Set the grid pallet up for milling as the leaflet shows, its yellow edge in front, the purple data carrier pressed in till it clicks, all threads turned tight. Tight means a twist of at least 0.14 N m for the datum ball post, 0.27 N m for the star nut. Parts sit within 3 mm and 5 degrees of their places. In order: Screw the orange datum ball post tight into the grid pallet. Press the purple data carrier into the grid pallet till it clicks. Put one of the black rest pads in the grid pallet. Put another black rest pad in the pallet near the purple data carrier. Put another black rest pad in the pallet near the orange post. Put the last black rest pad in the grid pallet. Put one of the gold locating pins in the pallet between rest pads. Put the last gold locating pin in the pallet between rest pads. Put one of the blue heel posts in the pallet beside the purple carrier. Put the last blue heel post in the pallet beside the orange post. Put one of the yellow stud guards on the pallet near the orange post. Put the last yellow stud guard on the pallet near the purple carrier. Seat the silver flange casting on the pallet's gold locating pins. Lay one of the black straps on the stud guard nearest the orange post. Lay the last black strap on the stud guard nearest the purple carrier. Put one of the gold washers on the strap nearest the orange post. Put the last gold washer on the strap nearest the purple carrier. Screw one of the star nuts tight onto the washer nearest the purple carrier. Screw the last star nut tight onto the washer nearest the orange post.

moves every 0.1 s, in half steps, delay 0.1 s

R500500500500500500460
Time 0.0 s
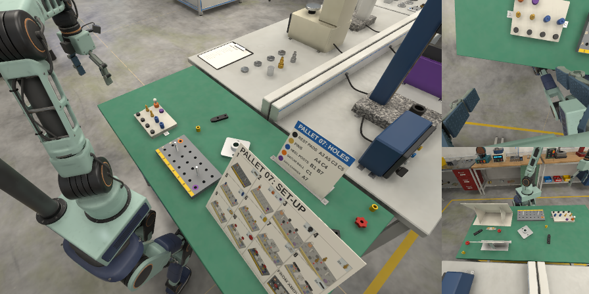C550 R376630448500600500588500453138e398551363

R510508507500496500460
R525518522500492500460
R547530541500472500460
R564538556500444500460
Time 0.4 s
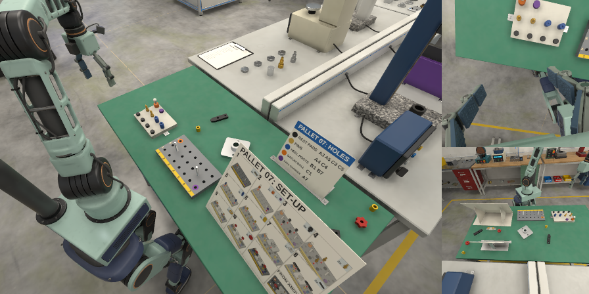C550 R381634452500600500593500462102e399553367

R574540562500426500460
R577540565502418499460
R575542564502416499469
R576548563502414499500
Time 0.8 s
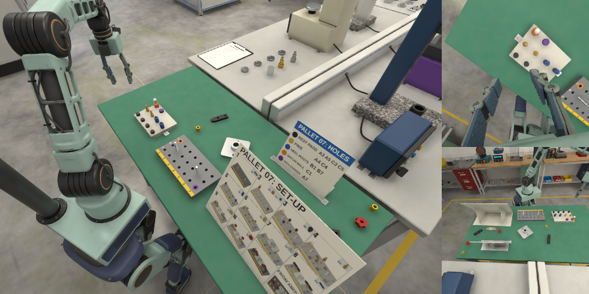C550 R397643466500600500598500520044e404558380

R572556561502414499500
R565564554502414499500
R553574545502416499500
R542588536502418499500
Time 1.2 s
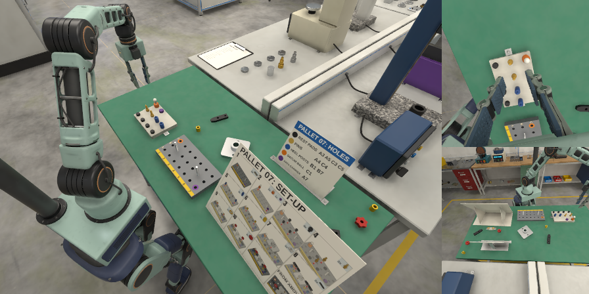C550 R411657478500600499566501575042e412567393

R528584523502436499500
R514568513502464499500
R504544505502484499500
R500524500
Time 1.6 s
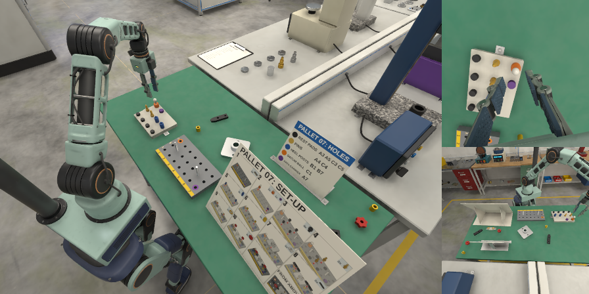C550 R415672482500600499539501592042e416573399

R499512498
hold
hold
hold
R499516502
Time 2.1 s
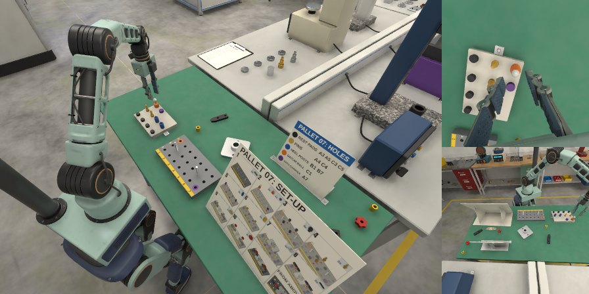C550 R415673482500600500539500592042e416573399

R497534503
R497548503500498500500
R498550501
R500550500
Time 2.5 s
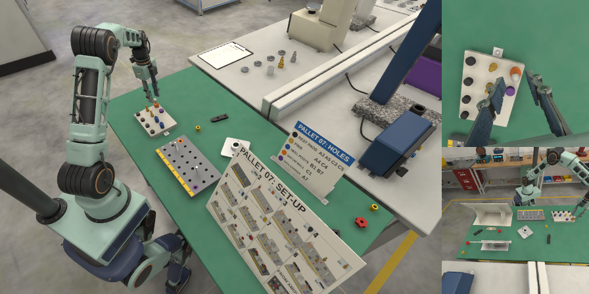C550 R415681482500600500538500593042e416576402

R500542500
R500528500
R500518500
hold
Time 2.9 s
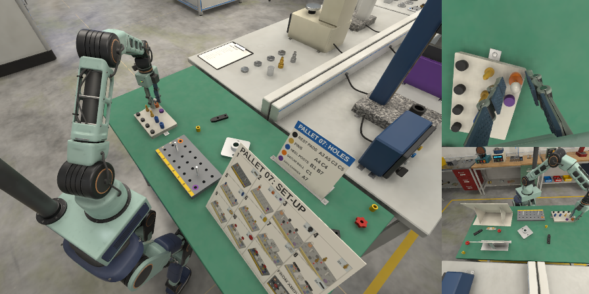C550 R415689482500600500538500593042e417578404

hold
hold
R500500500500500500460
R500500500500500500460
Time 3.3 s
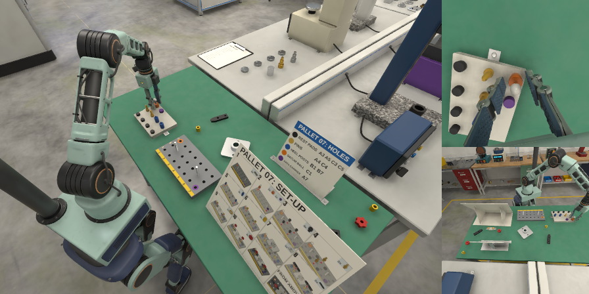C550 R415690482500600500538500593040e417578404

R500500500500500500460
hold
hold
hold
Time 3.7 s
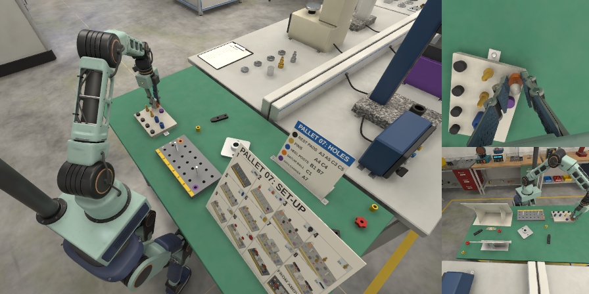C550 R415690482500600500538500593025e417578404

R500488500
R500468500
R509448487500494500500
R521438465500482500500
